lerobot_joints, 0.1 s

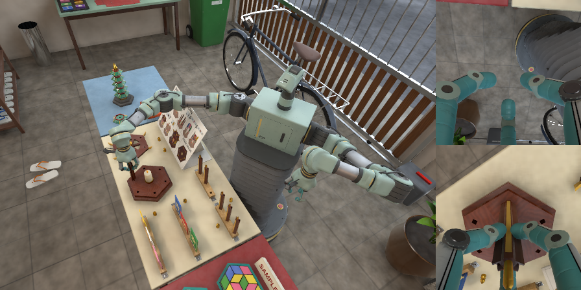R joints 96 64 -98 64 -120 106 -30, 510 -564 154, 1 0 -100, -100 7 -1, 8, tips 0 -11 145, 9 6 145, -12 6 146. L joints 117 49 -88 133 -101 116 -44, 329 201 302, 0 0 -100, 0 -100 0, 33, tips 0 24 147, 21 -12 147, -21 -12 147. Torso joints 320. Base. Camera 1010 120 1241, -60 -26 -76, -47 88 7
{"right_j1.pos": 95.6, "right_j2.pos": 64.1, "right_j3.pos": -98.0, "right_j4.pos": 64.2, "right_j5.pos": -120.3, "right_j6.pos": 106.4, "right_j7.pos": -29.7, "right_grip.pos": 5, "right_thumb_x.pos": 0.0, "right_thumb_y.pos": -11.2, "right_thumb_z.pos": 145.4, "right_index_x.pos": 9.2, "right_index_y.pos": 6.2, "right_index_z.pos": 145.5, "right_middle_x.pos": -11.8, "right_middle_y.pos": 6.3, "right_middle_z.pos": 146.5, "left_j1.pos": 116.9, "left_j2.pos": 49.4, "left_j3.pos": -87.8, "left_j4.pos": 132.6, "left_j5.pos": -100.6, "left_j6.pos": 115.8, "left_j7.pos": -43.8, "left_grip.pos": 23, "left_thumb_x.pos": 0.0, "left_thumb_y.pos": 24.4, "left_thumb_z.pos": 146.7, "left_index_x.pos": 21.2, "left_index_y.pos": -12.3, "left_index_z.pos": 146.8, "left_middle_x.pos": -21.2, "left_middle_y.pos": -12.3, "left_middle_z.pos": 146.8, "t1.pos": 320.0, "forward.pos": 0.0, "left.pos": 0.0, "turn_left.pos": 0.0}

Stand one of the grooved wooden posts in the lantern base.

{"right_j1.pos": 95.5, "right_j2.pos": 64.0, "right_j3.pos": -98.1, "right_j4.pos": 64.0, "right_j5.pos": -120.3, "right_j6.pos": 106.4, "right_j7.pos": -29.7, "right_grip.pos": 0, "right_thumb_x.pos": 0.0, "right_thumb_y.pos": -3.2, "right_thumb_z.pos": 141.4, "right_index_x.pos": -2.7, "right_index_y.pos": 2.2, "right_index_z.pos": 139.5, "right_middle_x.pos": 1.2, "right_middle_y.pos": -1.6, "right_middle_z.pos": 138.5, "left_j1.pos": 116.9, "left_j2.pos": 49.4, "left_j3.pos": -87.8, "left_j4.pos": 132.6, "left_j5.pos": -100.6, "left_j6.pos": 115.8, "left_j7.pos": -43.9, "left_grip.pos": 23, "left_thumb_x.pos": 0.0, "left_thumb_y.pos": 24.2, "left_thumb_z.pos": 146.7, "left_index_x.pos": 21.2, "left_index_y.pos": -11.8, "left_index_z.pos": 147.1, "left_middle_x.pos": -21.2, "left_middle_y.pos": -11.9, "left_middle_z.pos": 147.1, "t1.pos": 319.9, "forward.pos": -0.1, "left.pos": 0.1, "turn_left.pos": 0.0}
